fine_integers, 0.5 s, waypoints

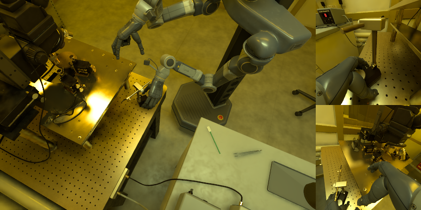R 573 15 1071, 6 33 -94, 99 -10 3, 92, tips 15 -7 124, 24 101 125, 6 100 125, -10 40 66, -22 39 59. L 550 100 802, 55 -11 -83, -29 -95 -7, 72, tips 15 -4 124, 21 -92 125, 4 -90 126, -13 -96 121, -28 -92 108. Camera 659 576 1665, -17 -43 -89, -94 34 2
57344,1459,107075,-21525,-19614,-4018,9205,1527,-660,12417,2408,10063,12528,580,10026,12528,-981,4012,6595,-2158,3878,5931,55006,9958,80228,29494,-4784,9098,7249,1542,-397,12431,2091,-9243,12546,372,-9050,12552,-1269,-9599,12137,-2762,-9157,10841

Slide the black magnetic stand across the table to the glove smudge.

57503,8417,104877,-22494,-22296,-396,9185,1520,-616,12447,2414,10057,12531,582,10005,12530,-984,4018,6591,-2114,3877,6000,55120,10277,80240,29176,-6062,8639,7069,1539,-408,12434,2092,-8933,12550,370,-8996,12554,-1263,-8963,12134,-2778,-9182,10835
